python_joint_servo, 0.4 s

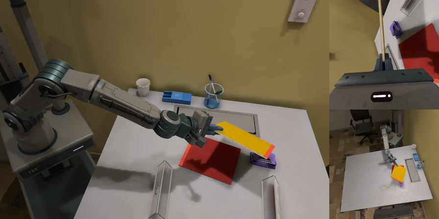R joints -27 40 15 77 67 27 -19, 594 549 186, 23 85 -47, 16 -51 -84, 5. Torso joints 346. Camera 959 56 861, -58 41 -70, 58 82 0
arm.servo_j([-0.478, 0.704, 0.268, 1.343, 1.167, 0.476, -0.329])
arm.gripper.move(0.005)
torso.move(0.346)

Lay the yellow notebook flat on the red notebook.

arm.servo_j([-0.552, 0.623, 0.319, 1.497, 1.389, 0.075, -0.353])
arm.gripper.move(0.001)
